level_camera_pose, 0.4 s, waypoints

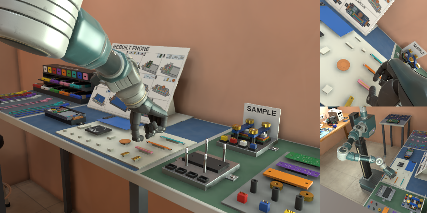R -36 293 773, -1 100 0, 60 1 80, 4, tips 18 33 106, 18 61 108, 6 44 74, -10 40 67, -21 39 60. Base. Camera 332, 0 25 97, 100 -1 0
R491573443499600500560501580004t500500500i500500500m500500500r500500500l500500500 B500500500

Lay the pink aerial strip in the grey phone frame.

R494575440500600500567500574004i500500499m499500500r500500499
